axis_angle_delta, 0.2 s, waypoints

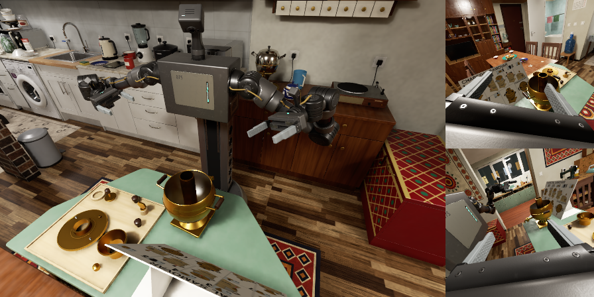R 348 -239 325, 16 98 -13, 98 -18 -13, 110. L 443 397 372, 80 -58 -15, -59 -72 -37, 110. Base. Camera 962 472 713, -74 -29 -60, -36 93 -1

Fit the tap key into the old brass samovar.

right position: 0.2 0.1 0.0; rotation: -0.65 0.71 0.29 0.1
left position: 0.1 0.3 -0.2; rotation: -0.69 0.72 -0.07 0.1
base: 2.7 0.3 11.0
